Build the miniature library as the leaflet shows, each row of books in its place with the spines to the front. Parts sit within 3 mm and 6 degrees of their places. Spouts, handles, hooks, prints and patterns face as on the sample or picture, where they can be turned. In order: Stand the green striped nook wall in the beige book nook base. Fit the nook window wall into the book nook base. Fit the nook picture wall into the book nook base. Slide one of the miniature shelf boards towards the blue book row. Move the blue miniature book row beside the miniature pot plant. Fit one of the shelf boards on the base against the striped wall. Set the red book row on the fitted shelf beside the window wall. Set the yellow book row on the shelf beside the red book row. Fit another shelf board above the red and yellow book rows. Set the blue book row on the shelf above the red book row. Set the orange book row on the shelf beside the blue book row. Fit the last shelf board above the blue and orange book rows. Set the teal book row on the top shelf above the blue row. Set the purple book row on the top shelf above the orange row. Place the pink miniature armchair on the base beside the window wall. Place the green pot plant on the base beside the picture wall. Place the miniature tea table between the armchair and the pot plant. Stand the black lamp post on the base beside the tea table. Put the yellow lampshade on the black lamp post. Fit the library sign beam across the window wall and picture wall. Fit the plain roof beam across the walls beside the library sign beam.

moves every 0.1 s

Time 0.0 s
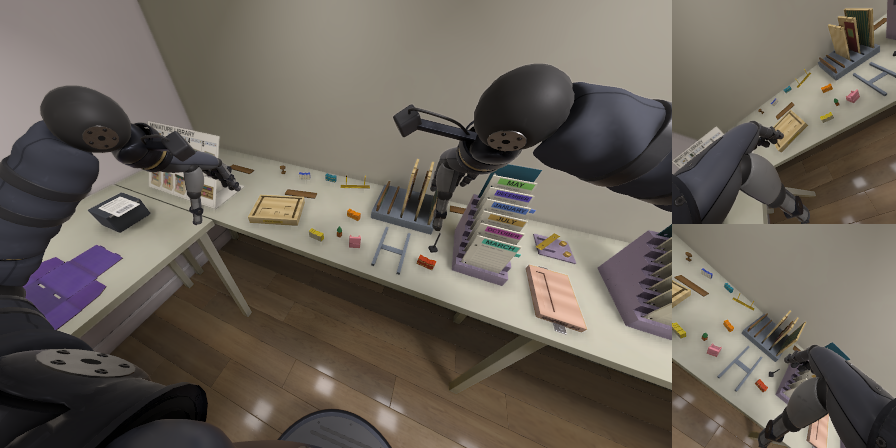C544 R548564331500600500531500595096t515488623i521606624m504606625r487607622l472604602e611533271 L437571342500600500469500405096t515512623i521394624m504394625r487393622l472396602e375570284 E518544

hold
L500504501502499500500
L500509504504497499500
L501517508508495498500
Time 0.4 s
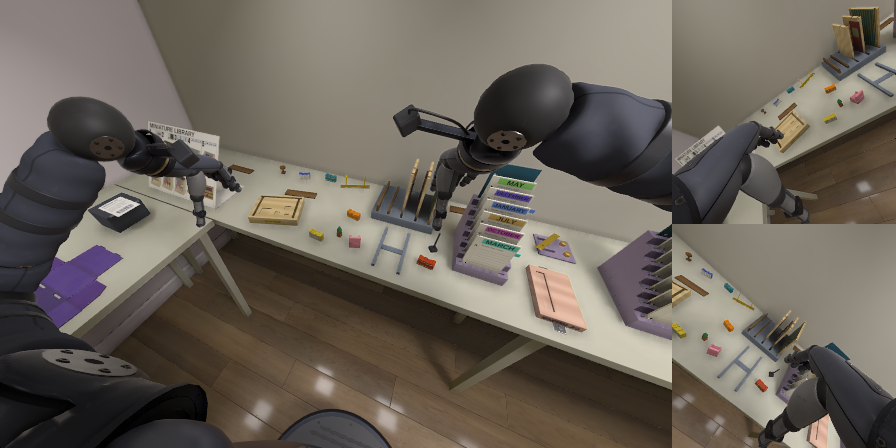C544 R548564331500600500531500595096t515488623i521606624m504606625r487607622l472604602e611533271 L437573343501600504472504404096t515512623i521394624m504394625r487393622l472396602e376574284 E518544

L502525512511493497500
L502530514513492497500
L501532514515491497500
L501533514516490497500
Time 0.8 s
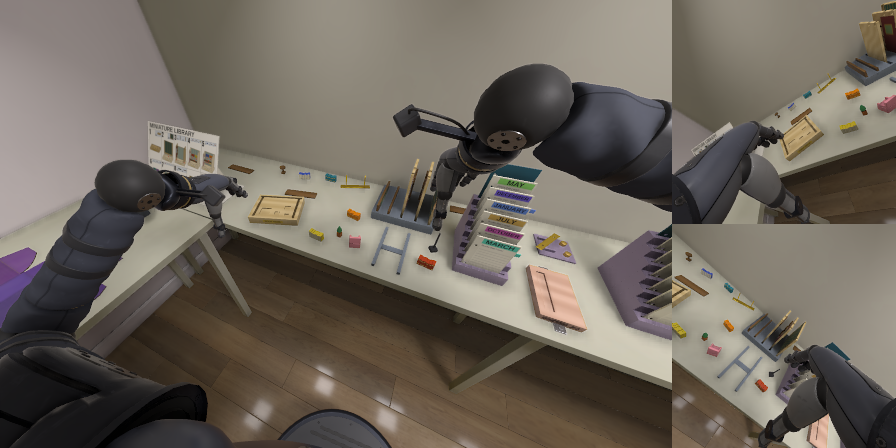C544 R548564331500600500531500595096t515488623i521606624m504606625r487607622l472604602e611533271 L438587350504597525485525404096t515512623i521394624m504394625r487393622l472396602e381593277 E518544

L502533514516490498500
L502533515515490499500
L502534515515490500500
L502534516516491500500
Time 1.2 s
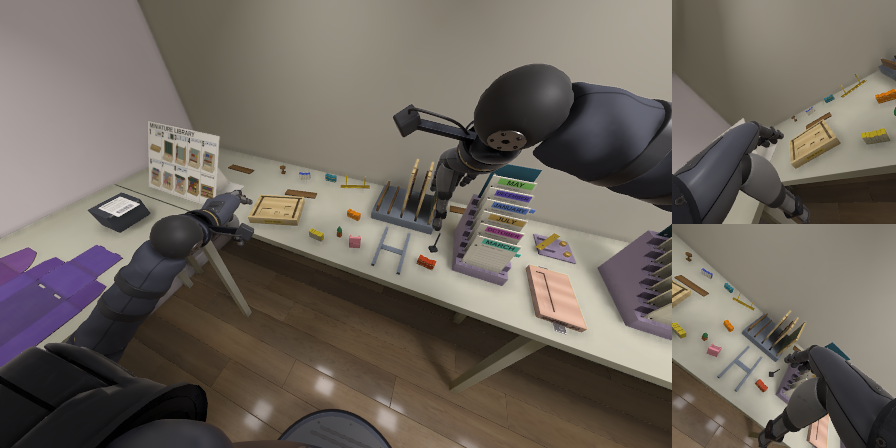C544 R548564331500600500531500595096t515488623i521606624m504606625r487607622l472604602e611533271 L439601357501589546499546411096t515512623i521394624m504394625r487393622l472396602e390609264 E518544

L502533515516491501500
L502530513514491501500
L502524511511493501500
L501516508508495501500
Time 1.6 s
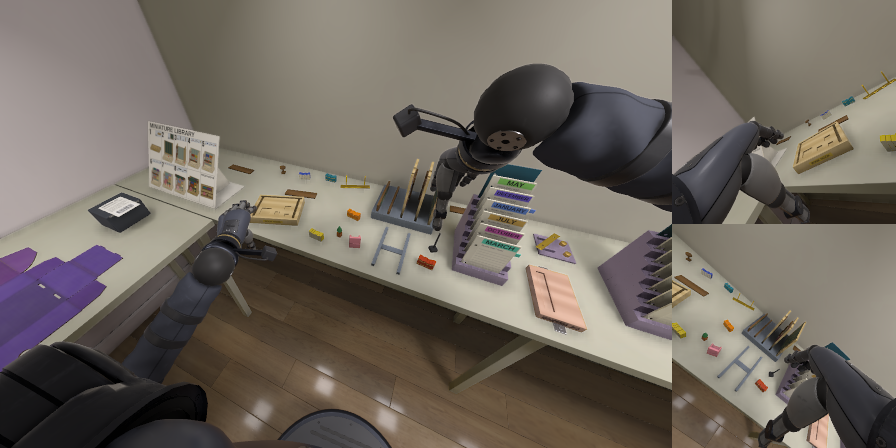C544 R548564331500600500531500595096t515488623i521606624m504606625r487607622l472604602e611533271 L439612364494579561508562422096t515512623i521394624m504394625r487393622l472396602e404622253 E518544

L501510504505497501500
L500505502
hold
hold
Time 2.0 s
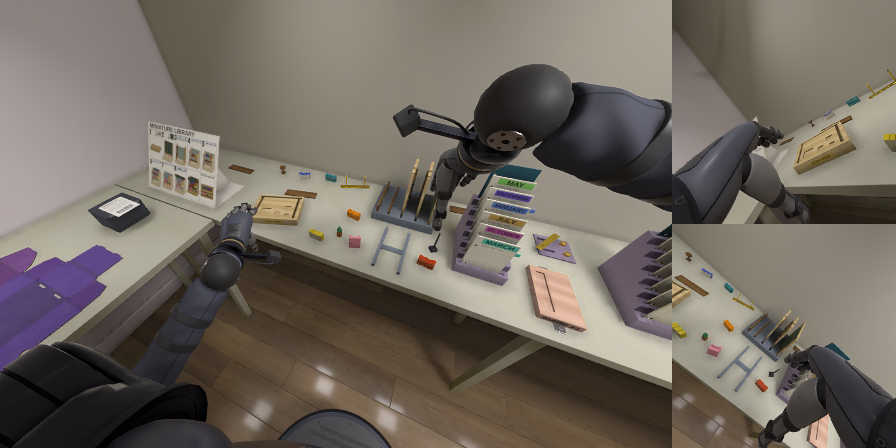C544 R548564331500600500531500595096t515488623i521606624m504606625r487607622l472604602e611533271 L439614364492577563509564424096t515512623i521394624m504394625r487393622l472396602e408624251 E518544

hold
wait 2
R500497500 L500497500
R500491500e500491500 L500491500e500492499
R500483500e500483500 L500484500e500483498
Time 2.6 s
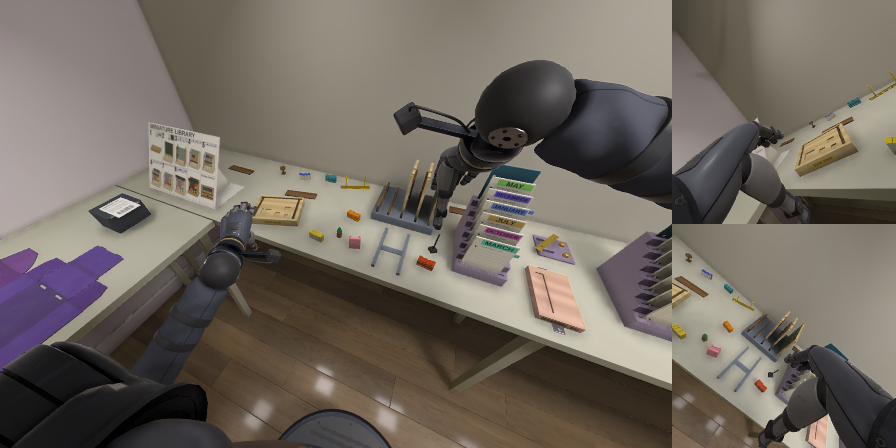C544 R548564331500600500531500595096t515488623i521606624m504606625r487607622l472604602e611534271 L439614364492577564509564424096t515512623i521394624m504394625r487393622l472396602e407626251 E518544

R500477499e500478500 L500477499e500478500
R500473499e499477500 L501473499e499478503
R500476500e500477500 L500475500e499478502
R500478500e500478500 L500478500e499478500
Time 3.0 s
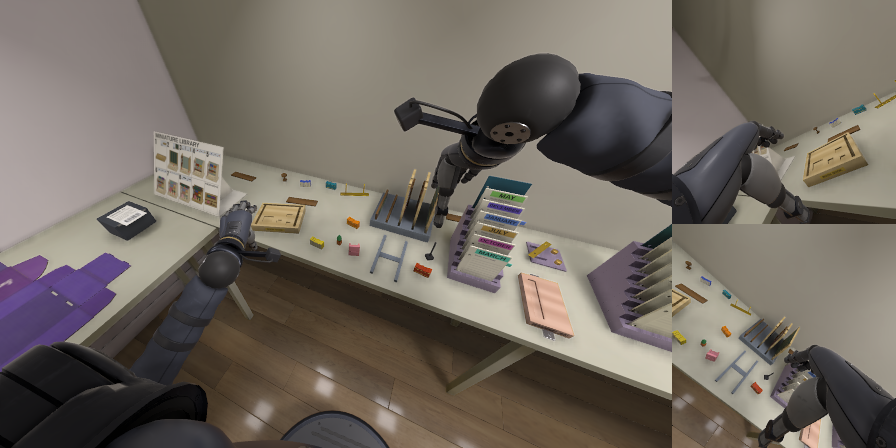C544 R548563331500600500531500595096t515488623i521606624m504606625r487607622l472604602e611533271 L439612364492577563509564424096t515512623i521394624m504394625r487393622l472396602e407625252 E518544

R500479500e500479500 L500480500e500479499
R500479500e500479500 L500480500e500479499
R500481500e500480500 L500481500e500479499
R500485500e501482500 L500484500e501480497
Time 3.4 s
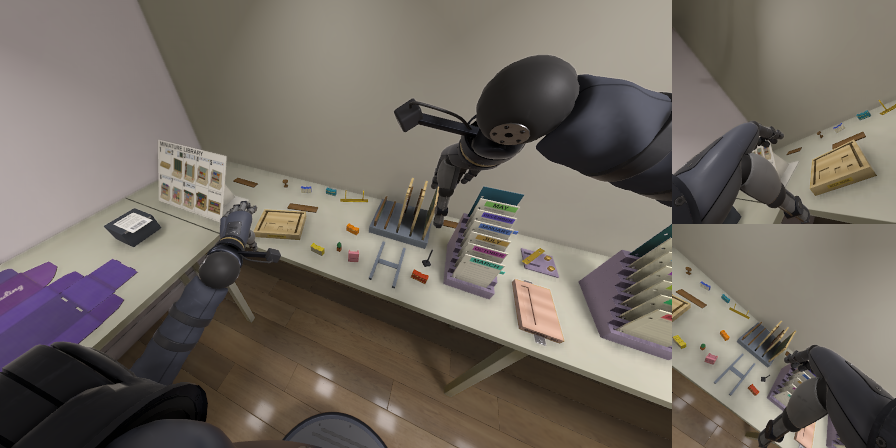C544 R548563331500600500531500595096t515488623i521606624m504606625r487607622l472604602e611533271 L439613364492577564509564424096t515512623i521394624m504394625r487393622l472396602e407625252 E518544

R500492500e501488500 L500491500e502487496
Le501496497
hold
hold
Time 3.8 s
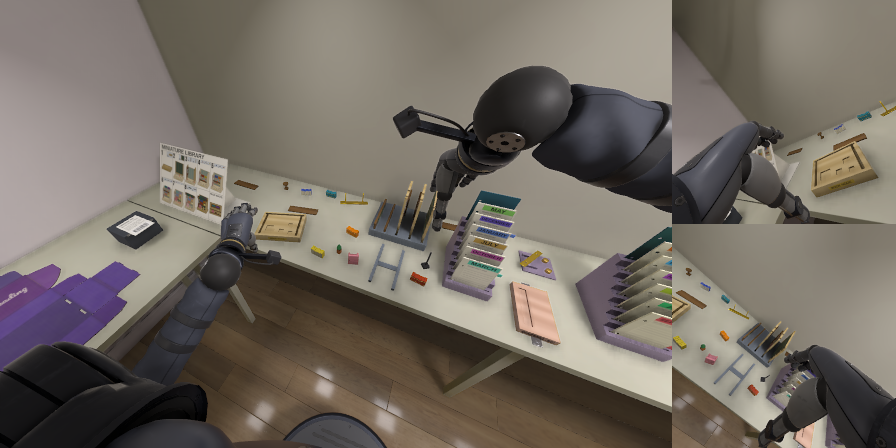C544 R548565331500600500531500595096t515488623i521606624m504606625r487607622l472604602e611533271 L439614364492577563509564424096t515512623i521394624m504394625r487393622l472396602e408625251 E518544

L500499500
R500499499
B500500502
B500500507
B500500514
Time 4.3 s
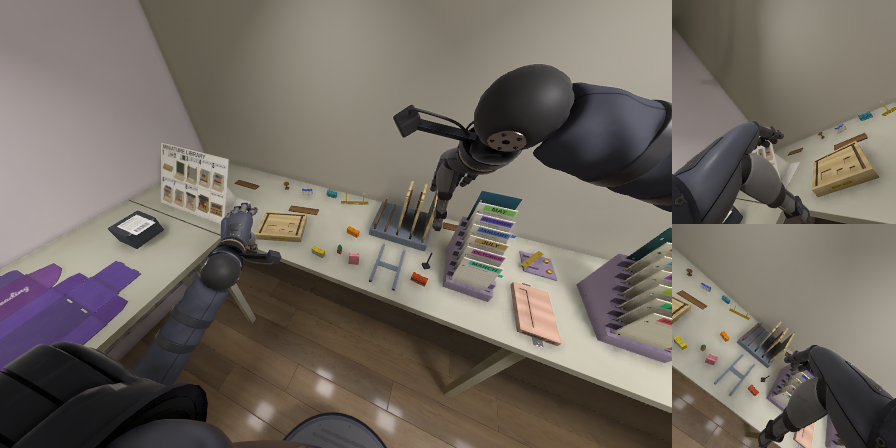C544 R548564331500600500531500595096t515488623i521606624m504606625r487607622l472604602e611533272 L439614364492577563509564424096t515512623i521394624m504394625r487393622l472396602e408625250 E518544

B500500522
L499500500 B500500528
B500500534
R499500500 L499500499 B500500540
